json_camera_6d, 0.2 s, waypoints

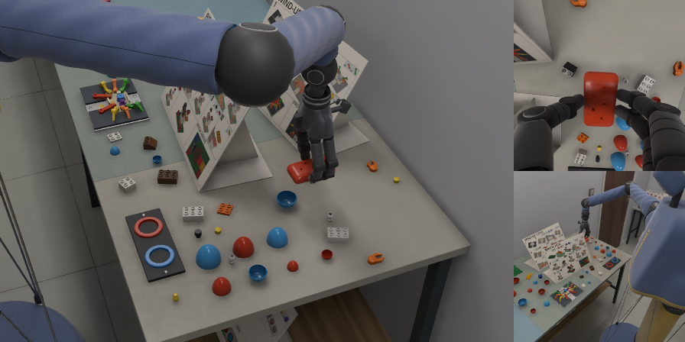R 127 -17 1652, 0 75 67, 36 62 -69, 51, tips 0 -36 176, 15 37 178, -15 38 178. Base. Camera 1999, 1 -75 -66
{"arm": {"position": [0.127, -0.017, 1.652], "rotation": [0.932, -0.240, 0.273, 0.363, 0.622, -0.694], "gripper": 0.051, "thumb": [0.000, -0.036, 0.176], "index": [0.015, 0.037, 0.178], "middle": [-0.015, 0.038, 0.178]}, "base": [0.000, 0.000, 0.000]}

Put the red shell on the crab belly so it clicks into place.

{"arm": {"position": [0.067, -0.019, 1.623], "rotation": [0.876, -0.311, 0.368, 0.482, 0.589, -0.649], "gripper": 0.036, "thumb": [0.000, -0.024, 0.173], "index": [0.015, 0.028, 0.176], "middle": [-0.015, 0.028, 0.176]}, "base": [0.000, 0.000, 0.000]}
